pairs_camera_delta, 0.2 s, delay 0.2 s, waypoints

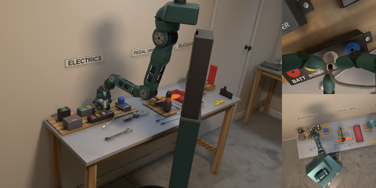R -256 104 1925, -10 90 41, 97 18 -16, 25, tips 0 -20 137, 18 10 136, -18 10 136. Base. Camera 1773, 9 -91 -41

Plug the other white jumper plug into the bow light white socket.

position x=+14 y=-41 z=-29 rotation rx=-0.3 ry=+0.3 rz=-0.7 thumb thumb_x=+0 thumb_y=+0 thumb_z=+0 index index_x=+0 index_y=+0 index_z=+0 middle middle_x=+0 middle_y=+0 middle_z=+0 | base forward=+0 left=+0 turn_left=+0.0
